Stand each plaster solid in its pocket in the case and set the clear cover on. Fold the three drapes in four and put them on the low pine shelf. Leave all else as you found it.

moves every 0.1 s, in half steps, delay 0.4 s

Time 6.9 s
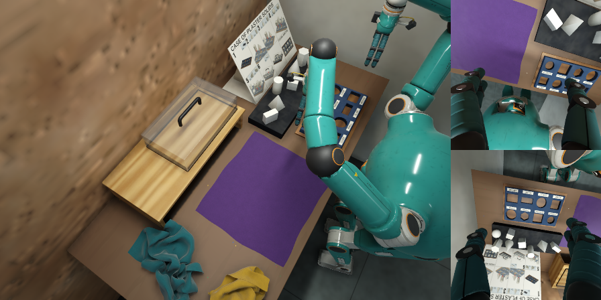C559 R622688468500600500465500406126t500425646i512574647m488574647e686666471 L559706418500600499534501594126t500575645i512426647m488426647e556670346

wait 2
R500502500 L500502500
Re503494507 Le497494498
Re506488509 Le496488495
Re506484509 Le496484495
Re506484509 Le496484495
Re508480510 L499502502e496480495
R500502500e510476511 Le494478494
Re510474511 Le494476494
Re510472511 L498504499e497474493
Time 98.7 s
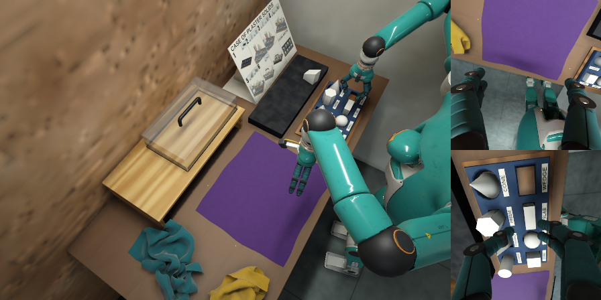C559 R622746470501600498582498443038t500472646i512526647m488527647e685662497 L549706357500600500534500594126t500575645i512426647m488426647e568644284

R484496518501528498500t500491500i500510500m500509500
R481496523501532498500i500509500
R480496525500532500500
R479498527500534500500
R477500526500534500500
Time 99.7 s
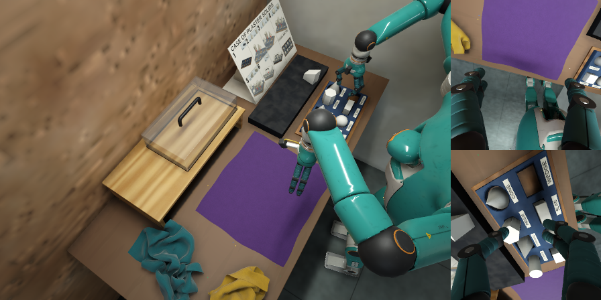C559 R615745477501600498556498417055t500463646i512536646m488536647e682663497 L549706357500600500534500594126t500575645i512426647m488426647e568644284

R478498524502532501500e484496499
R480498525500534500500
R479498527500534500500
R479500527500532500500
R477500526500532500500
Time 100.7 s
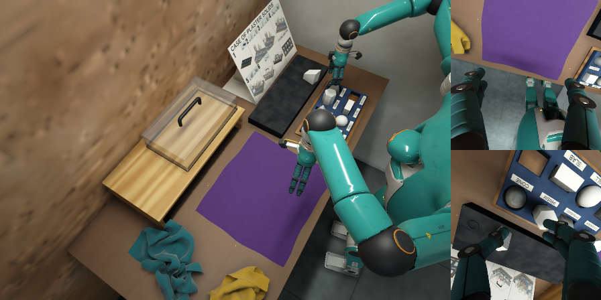C559 R603744492500600498496498400055t500463646i512536646m488536647e674664498 L549706357500600500534500594126t500575645i512426647m488426647e568644284

R477500526500532500500
R479500527500532500500
R480500525502532501500
R480500525502532501500
R481500523500532500500
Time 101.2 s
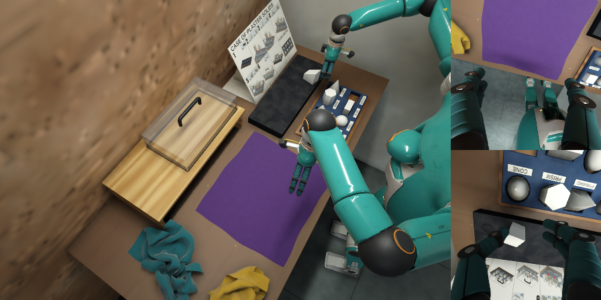C559 R597744499500600499465499406055t500463646i512536646m488536647e669665498 L549706357500600500534500594126t500575645i512426647m488426647e568644284

R482504522500534500500
R484514518500530500500
R489540514500518500500e478510498
R491562511
R494558506502502501500
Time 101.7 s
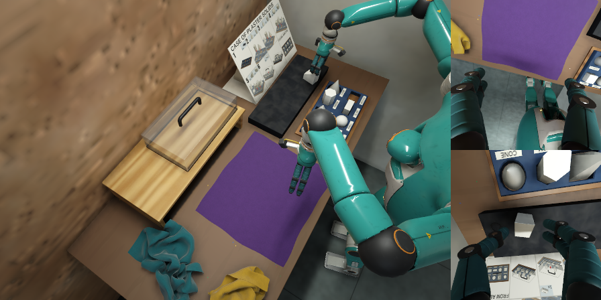C559 R592744506500600500438499422055t500463646i512536646m488536647e663667498 L549706357500600500534500594126t500575645i512426647m488426647e568644284

R499544502
R500524500
hold
hold
Rt500505500i500496500m500496500
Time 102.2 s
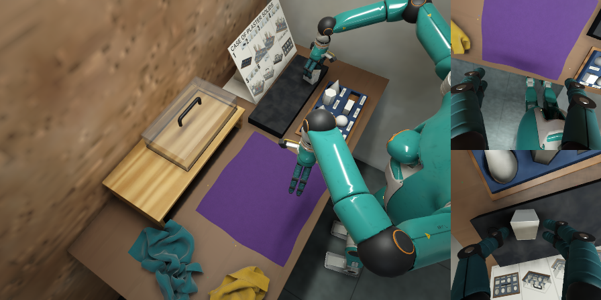C559 R589755510500600500426500432056t500463646i512536646m488536647e658671497 L549706357500600500534500594126t500575645i512426647m488426647e568644284

Ri500495500m500495500
Rt500505500i500495500m500495500
Rt500506500i500495500m500495500
Rt500506500i500495500m500495500
Rt500506500i500495500m500495500
Rt500501500i500495500m500495500
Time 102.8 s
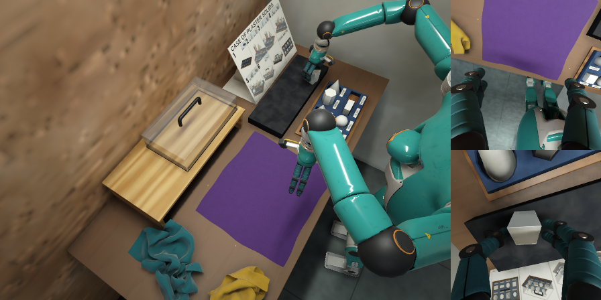C559 R589758510499600500426500432050t500466646i512533647m488533647e657673497 L549706357500600500534500594126t500575645i512426647m488426647e568644284

Ri500495500m500494500
Rt500505498i500498499m500497499
Rt500513496i500495498m500494498
Rt500518494i500491497m500491497
Rt500517495i500489497m500489497
Rm500488496
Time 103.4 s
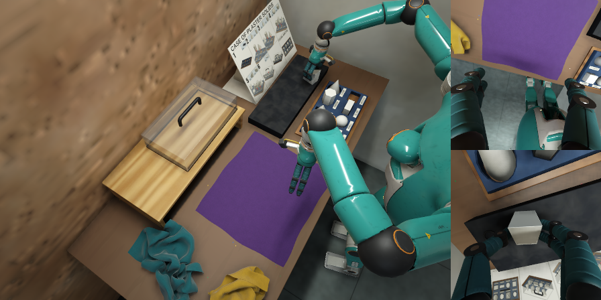C559 R589758510499600500426500432038t500471646i512526647m488526647e657673497 L549706357500600500534500594126t500575645i512426647m488426647e568644284

Ri500488497
hold
Rm500488497
hold
R500498500
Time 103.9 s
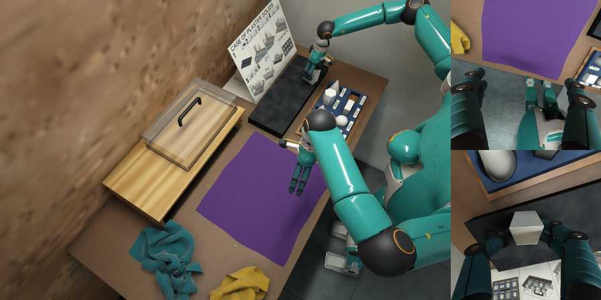C559 R589758510500600500426500432035t500475645i512527646m488526647e657673497 L549706357500600500534500594126t500575645i512426647m488426647e568644284

R500484500
R500464500
R501444498
R504432498500498500500
R512440496500492500500
R519458493498484499500
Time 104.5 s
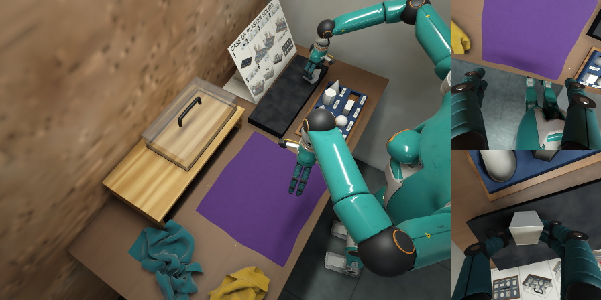C559 R589756510500600500426500432035t500475645i512527646m488526646e657672497 L549706357500600500534500594126t500575645i512426647m488426647e568644284

R522476490498476499500
R523488489501468498500
R525496487501466498500
R527498486498466499500
R527500486498466499500
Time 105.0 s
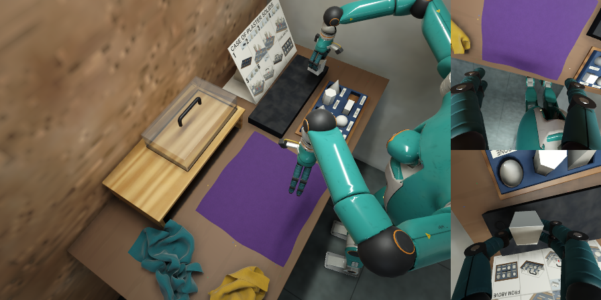C559 R592742508499600500433499426035t500475645i512527646m488526646e663666497 L549706357500600500534500594126t500575645i512426647m488426647e568644284

R528500485498468499500
R530500486500468500500
R530500486500466500500
R530500486498466499500
R528500485498468499500
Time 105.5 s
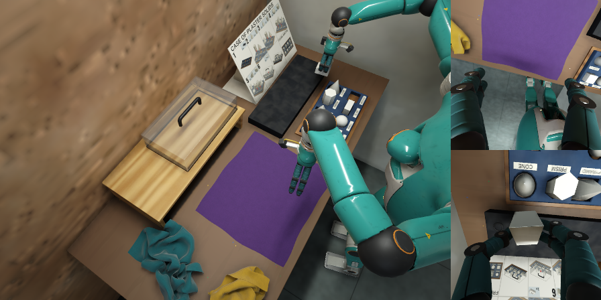C559 R599741504501600499460500408035t500475645i512527646m488526646e670665498 L549706357500600500534500594126t500575645i512426647m488426647e568644284

R528500485498468499500
R530500486501466498500
R528500485501466498500
R528502485498466499500
R530502486498468499500
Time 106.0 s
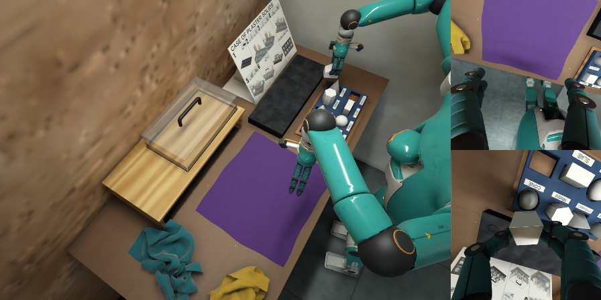C559 R607741500501600499490499400035t500475645i512527646m488526646e677664498 L549706357500600500534500594126t500575645i512426647m488426647e568644284

R530500486500468500500
R530500486500466500500
R528500485498466499500
R528500485498466499500
R528500485500468500500
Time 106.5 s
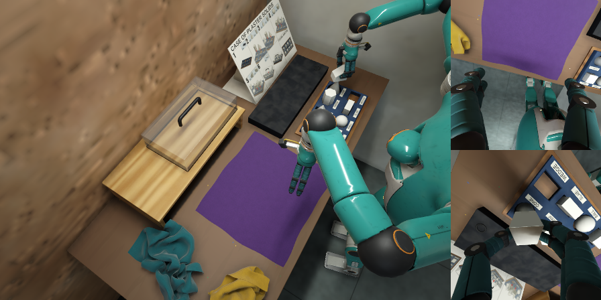C559 R615741496502600499522498403035t500475645i512527646m488526646e684662497 L549706357500600500534500594126t500575645i512426647m488426647e568644284

R529500487501468498500
R529500487499466497500
R528500485498466499500
R528502485500468500500
R526504488500468500500
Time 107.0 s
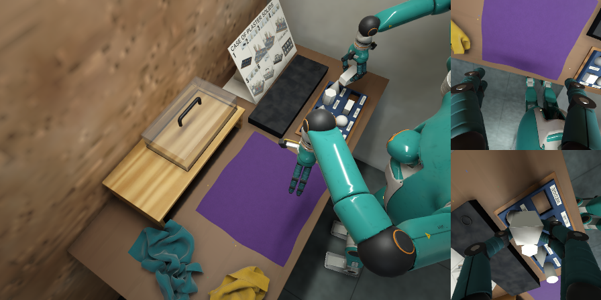C559 R623742492503600499552498415035t500475645i512527646m488526646e691661496 L549706357500600500534500594126t500575645i512426647m488426647e568644284

R525506487498468499500
R522514488498470499500
R521526489500474500500
R517546492500486500500
R509562494
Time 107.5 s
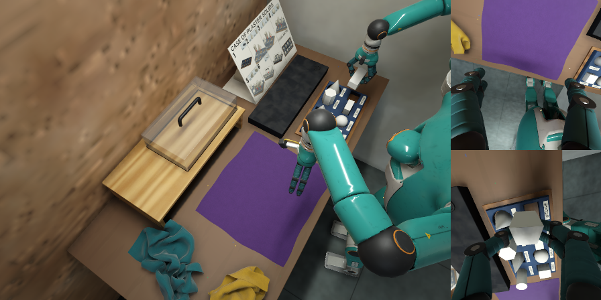C559 R631743488504600500577497436035t500475645i512527646m488526646e698659494 L549706357500600500534500594126t500575645i512426647m488426647e568644284

R502558497
R500542500
R500520500
hold
hold
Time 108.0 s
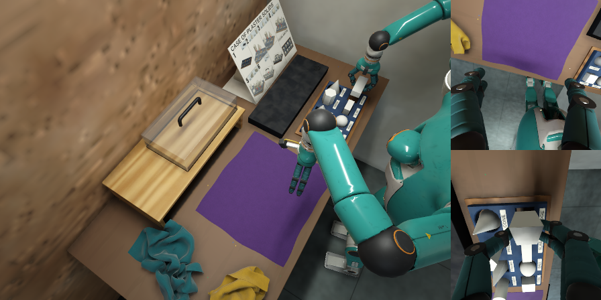C559 R635754486505600500585496448035t500475645i512527646m488526646e698660494 L549706357500600500534500594126t500575645i512426647m488426647e568644284

hold
R500500500t500514496
R500504500499500502500
R500508500496500502500
R502510501
R500512500
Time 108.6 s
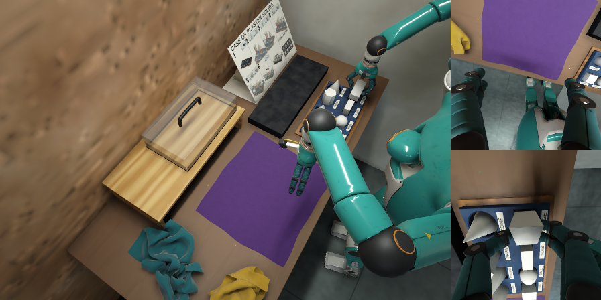C559 R635758486505600500585496448035t500475645i512527646m488526646e695662495 L549706357500600500534500594126t500575645i512426647m488426647e568644284

R500512500
R500510500
R500510500
R500510500
R500510500
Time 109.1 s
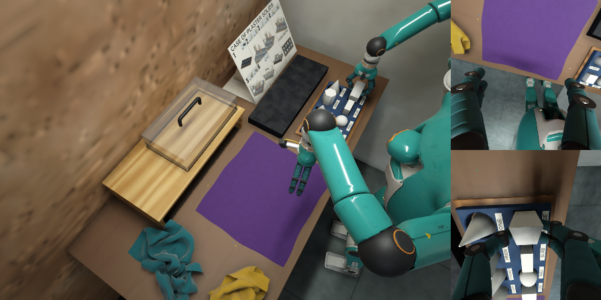C559 R635761486504600499585496448035t500474645i512526646m488526646e695662495 L549706357500600500534500594126t500575645i512426647m488426647e568644284

R498510499
R498510499
R500510500
hold
R500498500
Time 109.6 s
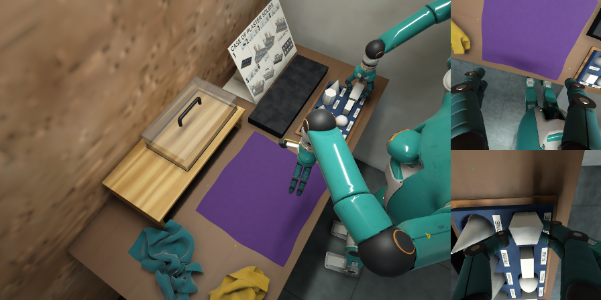C559 R635764486504600499585496448035t500474645i512526646m488526646e694663496 L549706357500600500534500594126t500575645i512426647m488426647e568644284

R500500500
R500500500
hold
hold
hold
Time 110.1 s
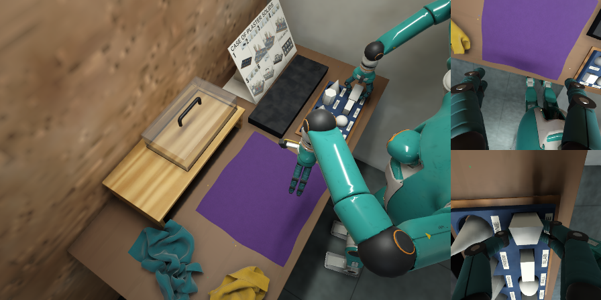C559 R635765486504600499585496448035t500474645i512526646m488526646e693664496 L549706357500600500534500594126t500575645i512426647m488426647e568644284

Rt500512497i500490497m500489497
Rt500505499i500496499m500496499
Rt500499500i500501500m500501500
Rt500498500i500502500m500502500
Rt500497500i500503500m500503500
Rt500496500i500504500m500504500
Rt500492500i500507500m500507500
Ri500505500m500505500
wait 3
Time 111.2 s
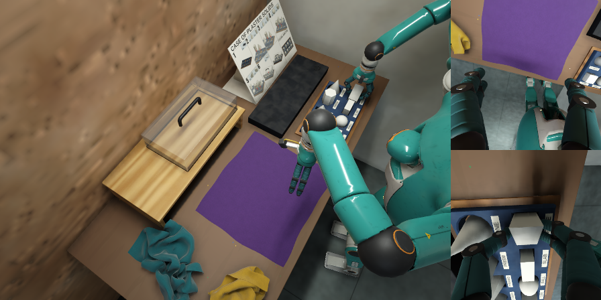C559 R635765486504600499585496448044t500470646i512530646m488530647e693664496 L549706357500600500534500594126t500575645i512426647m488426647e568644284

hold
R500482500
R500460500
R502438501
R500422500
R489416498502500501500
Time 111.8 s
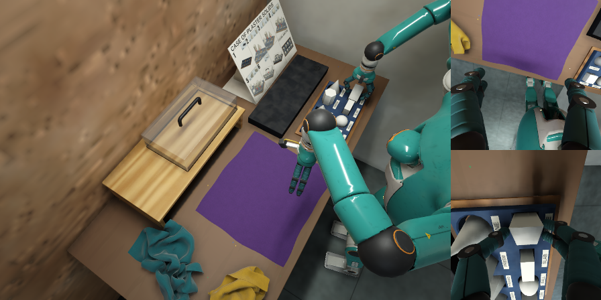C559 R635765486504600499585496448053t500464645i512534646m488534647e693664496 L549706357500600500534500594126t500575645i512426647m488426647e568644284

R478420494503500502500
R461430483503500507500
R448440477505500510500
R440448475509502512500
R436452475508502514500
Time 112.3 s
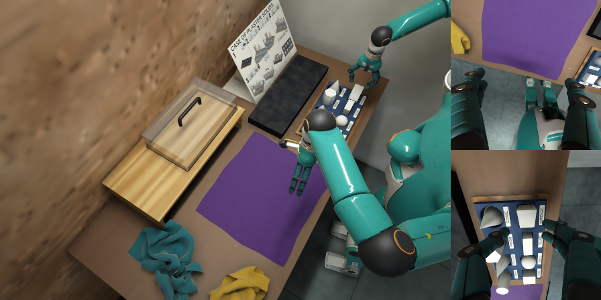C559 R634746486502600500585498448053t500464645i512534646m488534647e700659493 L549706357500600500534500594126t500575645i512426647m488426647e568644284

R434454473508500514500
R434454473508500514500
R433452471508500514500
R433452471508500514500
R434452473508500514500e443494505
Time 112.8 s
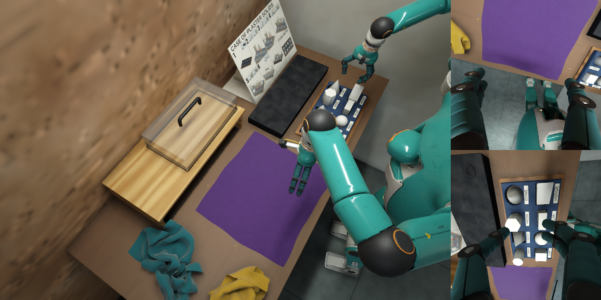C559 R618730479491599506584511447053t500464645i512534646m488534647e695658494 L549706357500600500534500594126t500575645i512426647m488426647e568644284

R434454473508500514500
R434452473508500514500
R435456472506500513500
R434452473508500514500
R437454473508500514500
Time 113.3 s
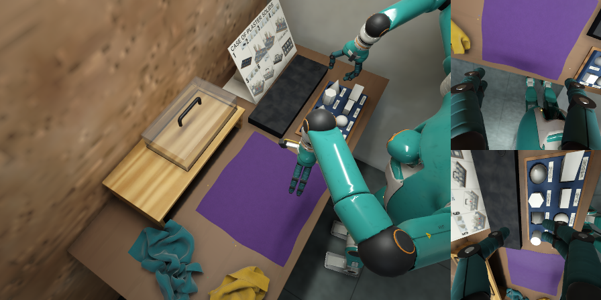C559 R599716472478597514582526449053t500464645i512534646m488534647e680659497 L549706357500600500534500594126t500575645i512426647m488426647e568644284

R448462477507500511500
R463474484505500508500
R481488493
R496496500501500503500
hold
